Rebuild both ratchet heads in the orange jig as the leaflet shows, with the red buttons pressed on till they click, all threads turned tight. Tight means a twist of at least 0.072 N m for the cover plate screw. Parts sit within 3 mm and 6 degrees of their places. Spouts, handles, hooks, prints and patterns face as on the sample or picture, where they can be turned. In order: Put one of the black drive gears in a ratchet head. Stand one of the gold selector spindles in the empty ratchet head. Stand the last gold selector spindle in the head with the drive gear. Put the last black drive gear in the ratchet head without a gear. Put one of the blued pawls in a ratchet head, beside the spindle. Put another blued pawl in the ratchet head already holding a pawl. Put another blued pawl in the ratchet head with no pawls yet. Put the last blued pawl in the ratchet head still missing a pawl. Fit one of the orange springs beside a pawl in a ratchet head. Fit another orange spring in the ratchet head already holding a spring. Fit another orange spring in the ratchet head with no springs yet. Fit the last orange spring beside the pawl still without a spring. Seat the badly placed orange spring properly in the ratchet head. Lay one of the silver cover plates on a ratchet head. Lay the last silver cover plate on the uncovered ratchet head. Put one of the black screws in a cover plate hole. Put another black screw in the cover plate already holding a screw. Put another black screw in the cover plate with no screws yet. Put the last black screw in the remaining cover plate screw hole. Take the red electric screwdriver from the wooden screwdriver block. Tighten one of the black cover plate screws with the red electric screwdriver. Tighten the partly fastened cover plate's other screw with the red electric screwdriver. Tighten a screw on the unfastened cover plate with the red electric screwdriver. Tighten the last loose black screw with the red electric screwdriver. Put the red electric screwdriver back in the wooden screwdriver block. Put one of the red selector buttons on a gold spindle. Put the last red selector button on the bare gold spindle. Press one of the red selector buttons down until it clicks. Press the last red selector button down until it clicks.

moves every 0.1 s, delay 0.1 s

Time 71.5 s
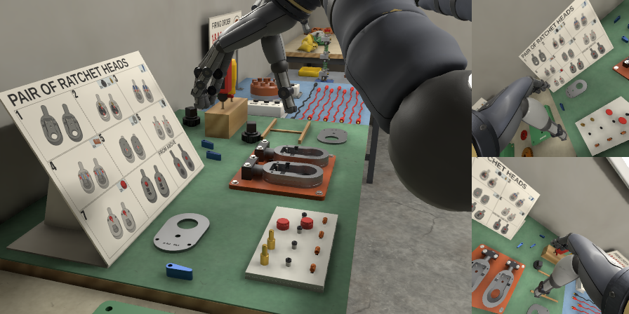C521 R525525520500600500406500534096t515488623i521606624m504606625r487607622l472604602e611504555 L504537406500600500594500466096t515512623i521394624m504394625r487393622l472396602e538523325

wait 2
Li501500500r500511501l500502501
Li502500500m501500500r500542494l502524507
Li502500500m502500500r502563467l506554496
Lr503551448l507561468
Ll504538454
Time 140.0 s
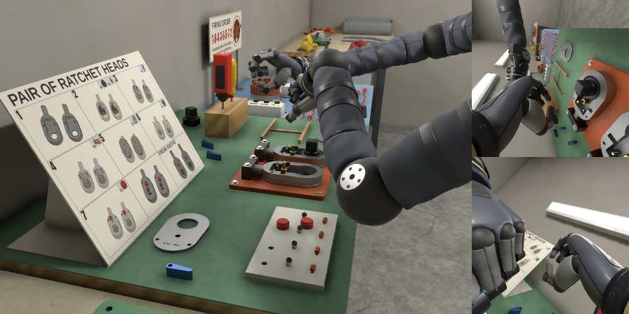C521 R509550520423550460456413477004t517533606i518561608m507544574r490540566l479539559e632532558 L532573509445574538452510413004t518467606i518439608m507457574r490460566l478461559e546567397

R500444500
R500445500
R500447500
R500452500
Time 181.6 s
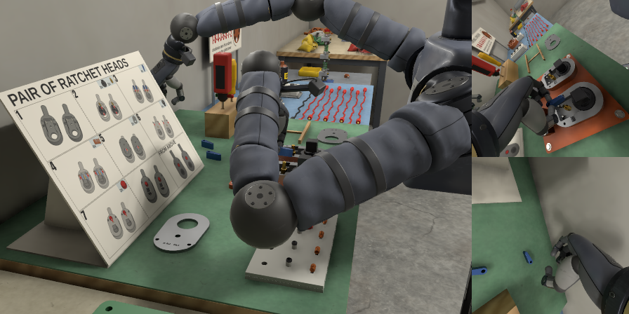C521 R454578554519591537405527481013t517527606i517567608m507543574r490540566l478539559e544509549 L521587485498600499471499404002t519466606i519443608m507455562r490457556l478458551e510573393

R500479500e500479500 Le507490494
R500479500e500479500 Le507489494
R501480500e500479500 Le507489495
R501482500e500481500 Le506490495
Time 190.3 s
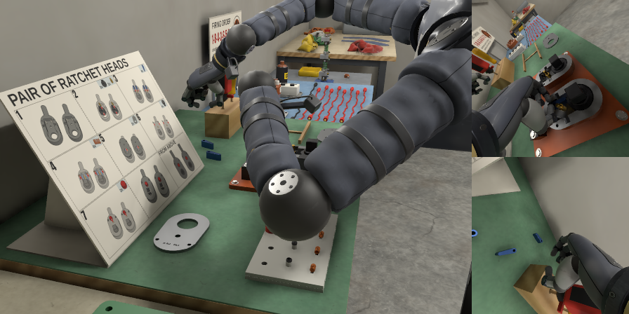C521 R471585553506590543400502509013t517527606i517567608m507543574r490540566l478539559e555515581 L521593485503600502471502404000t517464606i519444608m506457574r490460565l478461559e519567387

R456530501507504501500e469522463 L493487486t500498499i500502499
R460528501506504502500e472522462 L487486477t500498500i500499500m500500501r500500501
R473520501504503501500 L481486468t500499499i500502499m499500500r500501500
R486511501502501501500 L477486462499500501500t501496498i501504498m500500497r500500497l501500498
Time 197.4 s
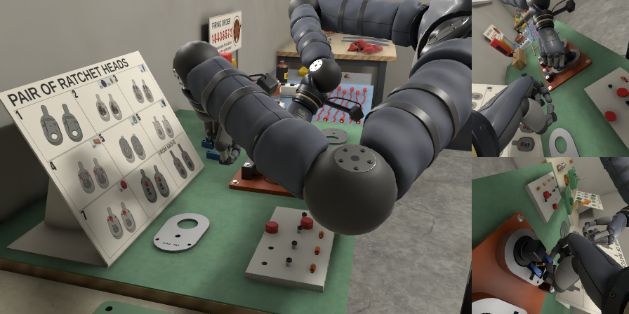C521 R519592479452587515471500404002t518534607i518557608m507544565r490542557l479541552e546519570 L497577445501600500471501404000t518462606i519444608m506457574r490460566l478461560e529549360

hold
R501500501
R501501501500499500500
R501503500
R500505500
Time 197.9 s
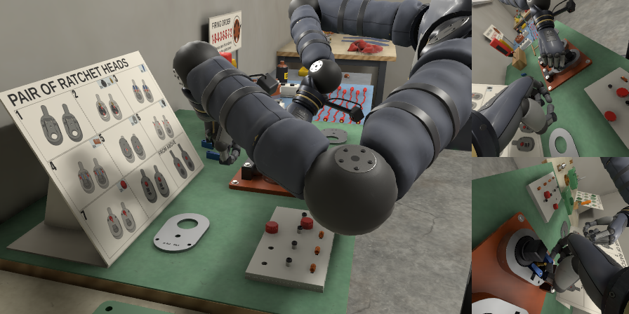C521 R519592479452587515471500404002t518534607i518557608m507544565r490542557l479541552e546520570 L497577445501600500471501404000t518462606i519444608m506457574r490460566l478461560e529549360

R500504500
R500502500
R500501500
hold
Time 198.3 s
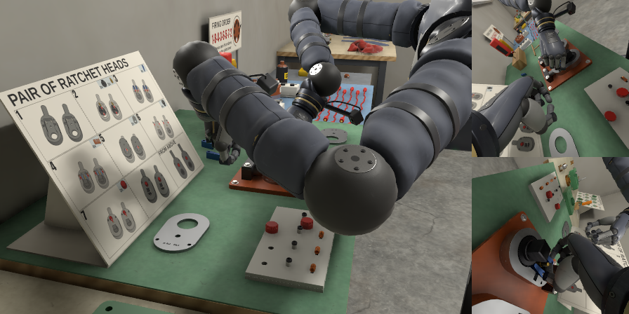C521 R519594479452587514471500404002t518534607i518557608m507544565r490542557l479541552e546521570 L497577445501600500471501404000t518462606i519444608m506457574r490460566l478461560e529549360

hold
Rt500502499i501496498
Rt500501500i500499500
Rt500499500i500501500
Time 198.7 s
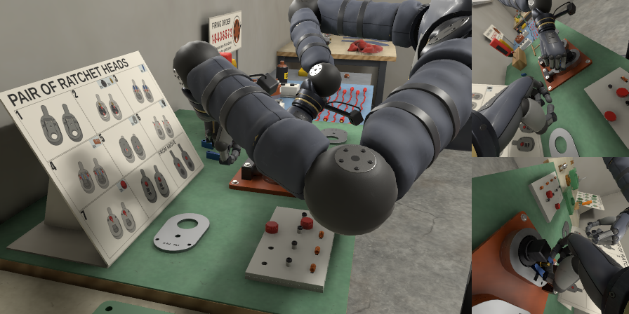C521 R519594479452587514471500404002t518533607i519557608m507544565r490542557l479541552e546521570 L497577445501600500471501404000t518462606i519444608m506457574r490460566l478461560e529549360

Rt500498500i500502500
Rt500496500i500504500
hold
Rt500499500
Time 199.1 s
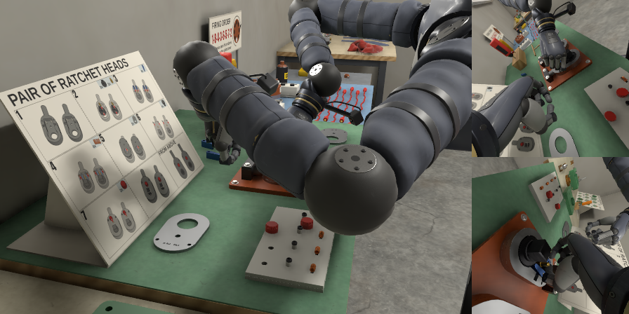C521 R519594479452587514471500404008t518530607i518561608m507544565r490542557l479541552e546521570 L497577445501600500471501404000t518462606i519444608m506457574r490460566l478461560e529549360

Rt500501500i499501500
hold
Ri499501500
Ri500501500m500499504r500500502l500499502
R500497500m500500506r500497504l500498505
R500494500m500500506r500498506
R500493500m499500505r500500504l500500503
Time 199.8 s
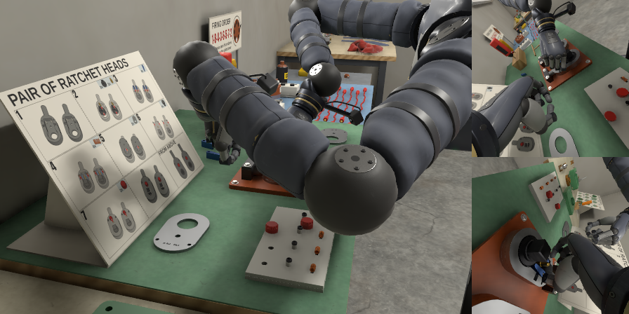C521 R519593479452587514471500404007t518531607i518562608m507544569r490540560l478539555e546520570 L497577445501600500471501404000t518462606i519444608m506457574r490460566l478461560e529549360

R501494500m499500504r500501503l500500503
Rr500500502l501500502
R500499500r500500502
Rt500505500i501495500r500500502l501500501
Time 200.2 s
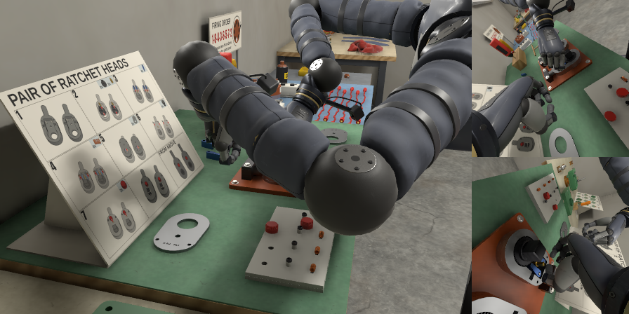C521 R519591479452587514471500404007t518531607i518563608m506543574r490540564l479539559e546519570 L497577445501600500471501404000t518462606i519444608m506457574r490460566l478461560e529549360

Rl500500501
Ri501494500
Ri500497499
Rt500501500
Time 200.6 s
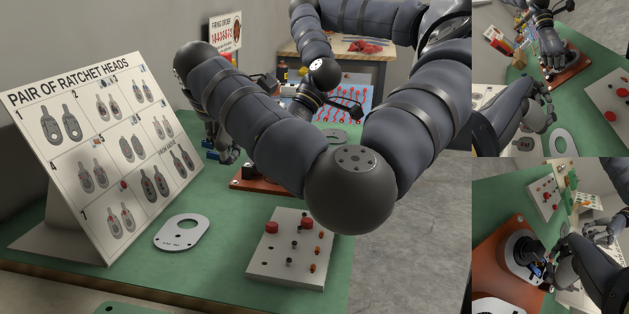C521 R519591479452587514471500404000t518535607i519557608m506544574r490541566l479539560e546519570 L497577445501600500471501404000t518462606i519444608m506457574r490460566l478461560e529549360

Rt500502500
Rt500498499i500499500
Rt500501498i500496499m500500499r500500499l500500499
Rt500500499i500499500m501500500r500499500l501500500
R500502501t500504498i500497498m500500499r500500499l501500499
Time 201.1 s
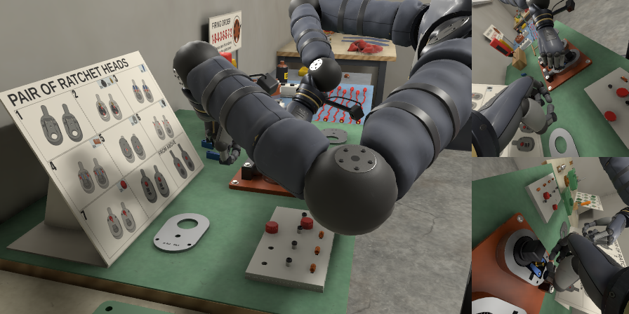C521 R519591479452587514471500404000t518536605i519555607m506543573r490540566l479539559e546519570 L497577445501600500471501404000t518462606i519444608m506457574r490460566l478461560e529549360

R499505501t500501501i500502501m500500501r500500501l500500501
R499507501
hold
R500494500
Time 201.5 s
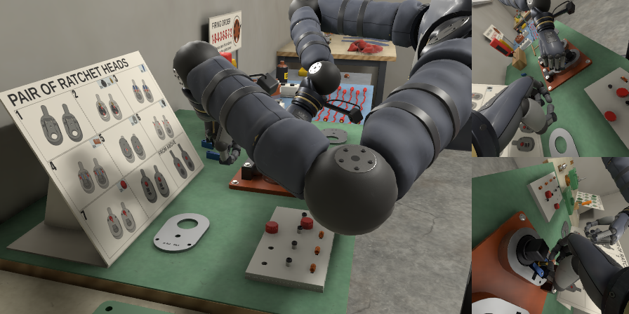C521 R519593479452587514471500404000t518537606i519556608m506543574r490540566l478539560e546521570 L497577445501600500471501404000t518462606i519444608m506457574r490460566l478461560e529549360

R501482499
R501472499e503473498
R501467500
R501474500
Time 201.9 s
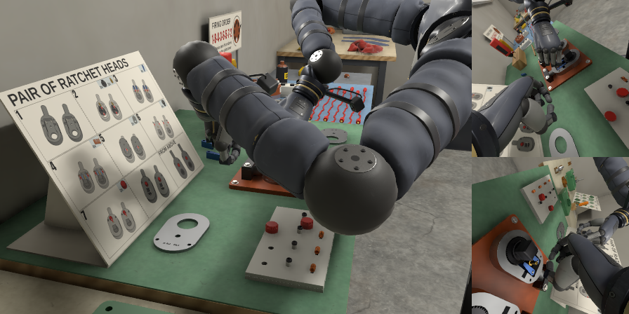C521 R519581479452587514471500404000t518537606i519556608m506543574r490540566l478539560e547511570 L497577445501600500471501404000t518462606i519444608m506457574r490460566l478461560e529549360

R500484500
R500493500
hold
hold
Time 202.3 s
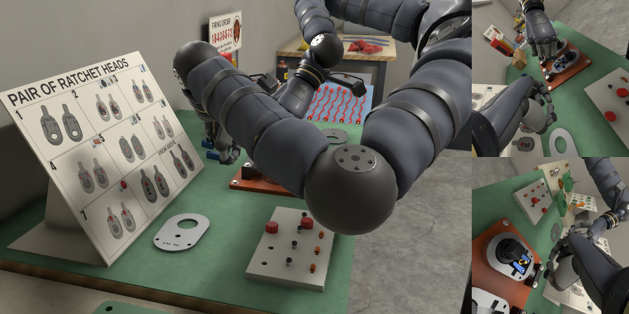C521 R519579479452587514471500404000t518537606i519556608m506543574r490540566l478539560e548507570 L497577445501600500471501404000t518462606i519444608m506457574r490460566l478461560e529549360

hold
B500500505
B500500511
B500500511
B496500506
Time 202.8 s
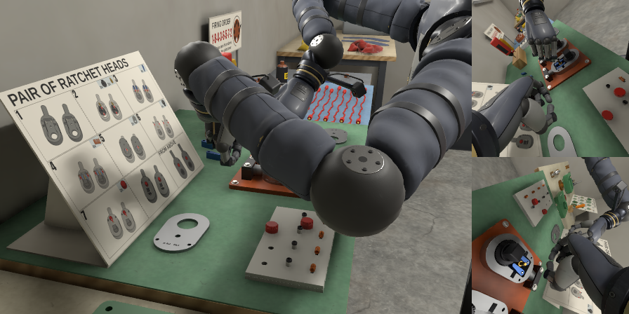C521 R519579476452587513474500404000t518537606i519556608m506543574r490540566l478539560e546507569 L498577442501600500473501404000t518462606i519444608m506457574r490460566l478461560e531549358

B486500501
B471500500
B457500500
B447500500
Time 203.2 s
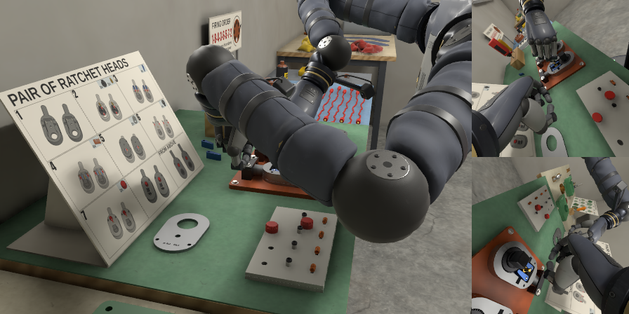C521 R529579474452587513474500403000t518537606i519556608m506543574r490540566l478539560e556507566 L507577440501600500473501404000t518462606i519444608m506457574r490460566l478461560e542549355

L504498499500500501500 B443500500
L501500500 B443500501
B449500501
B459500501
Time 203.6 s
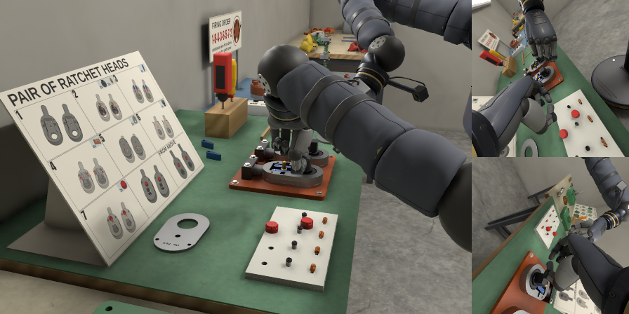C521 R553578467452587513474500403000t518537606i519556608m506543574r490540566l478539560e579507559 L532577433500600500474500404000t518462606i519444608m506457574r490460566l478461560e566549349

B473500500
B487500501
B498500508
B501500523
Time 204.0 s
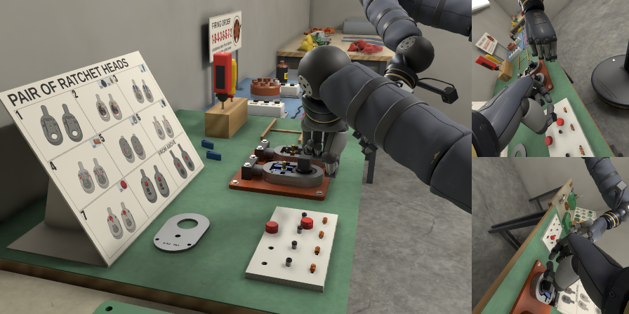C521 R560578464451586513475500403000t518537606i519556608m506543574r490540566l478539560e586507557 L539577430500600500474500403000t518462606i519444608m506457574r490460566l478461560e574549346

L498501499 B501500541
R501499497 L502499497 B500500555
B500500564
L501500498500499500500 B500500566
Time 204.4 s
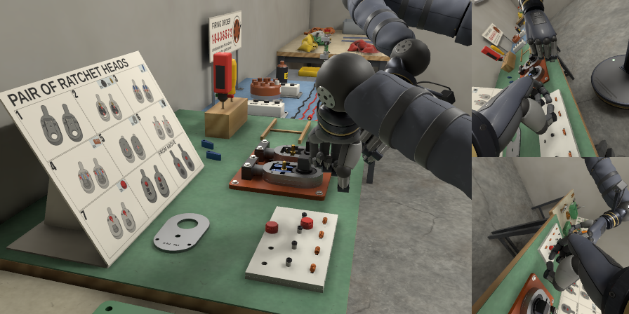C521 R560578446450587504492500400000t518537606i519556608m506543574r490540566l478539560e571507545 L545577409500600500492500400000t518462606i519444608m506457574r490460566l478461560e591549335

L499500500 B500500562
B500500553
B500500540
B500500523
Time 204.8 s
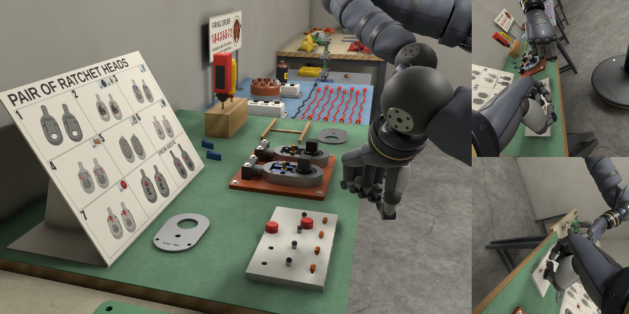C521 R562579433450587497506500400000t518537606i519556608m506543574r490540566l478539560e558507529 L552577394501600500506500400000t518462606i519444608m506457574r490460566l478461560e612549326

R500500502 L500500502
L499500503500501500500
hold
hold
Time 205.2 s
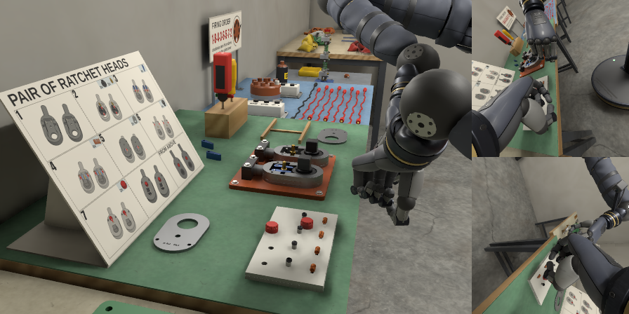C521 R562579433450587497507500400000t518537606i519556608m506543574r490540566l478539560e557507528 L553577394500600500507500400000t518462606i519444608m506457574r490460566l478461560e613549325

hold
hold
R500502500 L500502500
R500505501e500505500 L500505501e500505500
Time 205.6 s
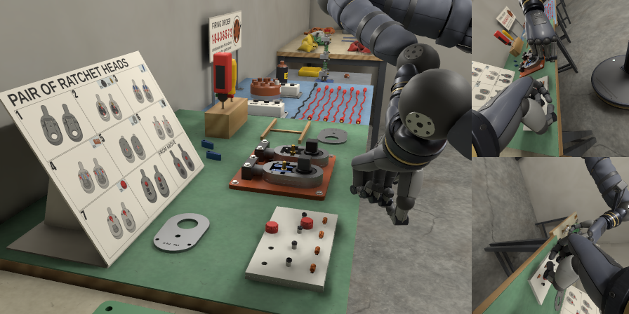C521 R562579433450587497507500400000t518537606i519556608m506543574r490540566l478539560e557508529 L553577394500600500507500400000t518462606i519444608m506457574r490460566l478461560e613550325

R500505501 L500505500e500506500
R500502500 L500502500
hold
hold
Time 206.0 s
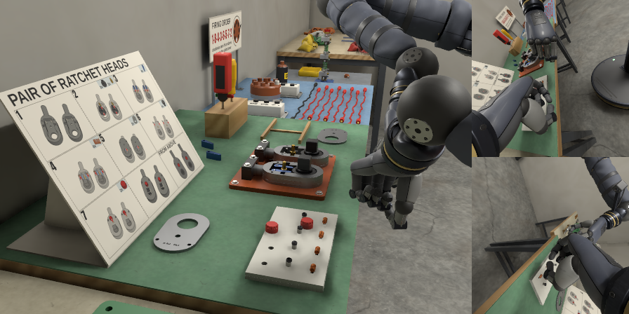C521 R562580433450587497507500400000t518537606i519556608m506543574r490540566l478539560e557509529 L553578394500600500507500400000t518462606i519444608m506457574r490460566l478461560e613551325

hold
R498500503t499498500i499503500 L499501500501499500500t500503500i499497500
R494500506500501499500t499490500i498510499 L497502500501496500500t500505500i499495500
R485500515499504497500 L493504500503492499500
R477500524499506496500i499507500 L490507500505487498500
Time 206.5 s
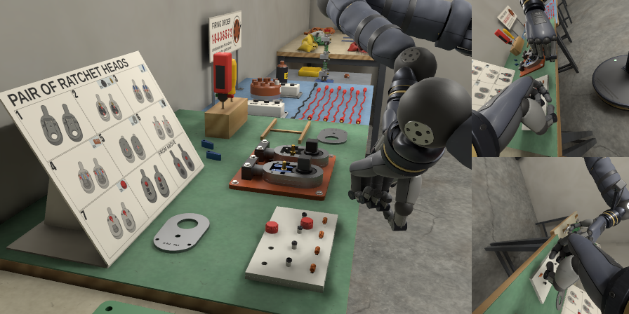C521 R560580434451587497506500400006t517532606i518562608m506543574r490540566l478539560e558509533 L552579394500600502511502401002t518466606i518440608m506457574r490460566l478461560e614551325

R470499532498507495500 L487509501506484498500
R466499535498507494500 L486510501506483498500
R465499536498508493500e519490534 L485510500506482498500
R465499537499508493500 L485510500506482498500
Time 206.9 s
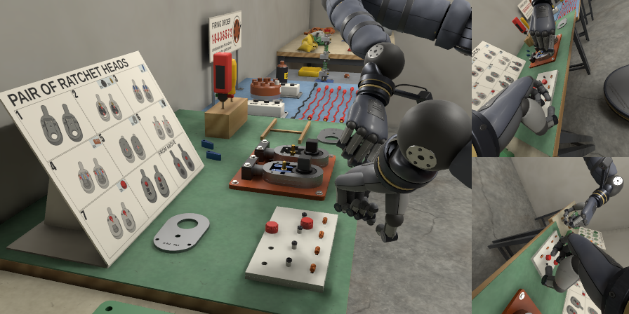C521 R545580450460591500493497400013t517528606i517567608m506543574r490540566l478539560e565507549 L545583394503599512537511408004t518467606i518439608m506457574r490460566l478461560e617553325

R465499537499508494500 L486510500506482498500
R465499536498508494500 L486510500507482498500
R464499536498508494500e514498518 L485510500507482498500
R464499537499508494500e512506518 L485510501506481498500
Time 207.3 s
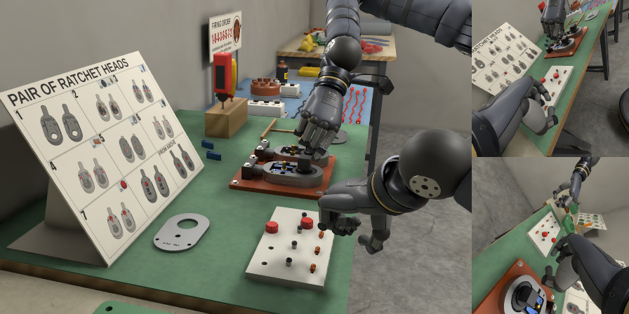C521 R533580464467595501483496402013t517528606i517567608m506543574r490540566l478539560e572504559 L540587395502598522558517420004t518467606i518439608m506457574r490460566l478461560e619555324

R465500537499508494500 L486510501506481498500
R465501537498508493500 L487510500506482498500
R465503536498508493500 L486510500506482498500
R466507537499508494500 L486511501506482498500
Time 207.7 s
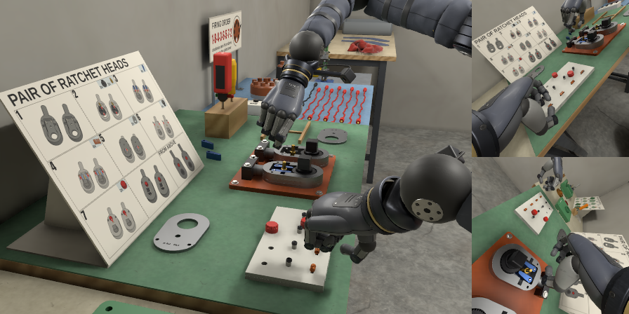C521 R517580480477597502471495405013t517528606i517567608m506543574r490540566l478539560e576510565 L534591395498595530578520441004t518467606i518439608m506457574r490460566l478461560e621557325

R466511536499508494500 L487510501506484498500
R465515536499508494500 L489508501505486499500
R466517536499507494500e494517497 L492505500504490499500
R466517536498507494500e492516494 L496503500502494500500
